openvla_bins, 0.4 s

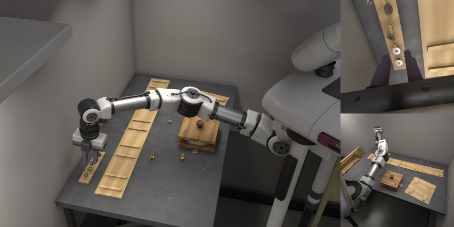R -292 167 1317, -11 79 61, 97 22 -11, 27. Base. Camera 987, 1 -80 -60

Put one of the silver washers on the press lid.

123 129 127 129 130 130 62 128 128 128
